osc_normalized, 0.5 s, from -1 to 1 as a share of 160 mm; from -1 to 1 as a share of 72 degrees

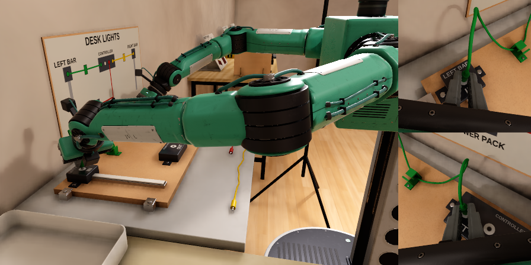R 777 63 70, 51 49 -70, 69 -72 0, 10. L 781 380 70, 54 -46 -71, -65 -76 0, 11. Base. Camera 331 992 425, 20 -90 -37, -98 -22 -1

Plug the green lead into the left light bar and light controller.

[-0.001, -0.001, -0.059, 0.000, -0.002, -0.001, 1.00, -0.003, -0.002, -0.060, 0.000, 0.000, 0.000, 1.00, 0.000, 0.000, 0.000]
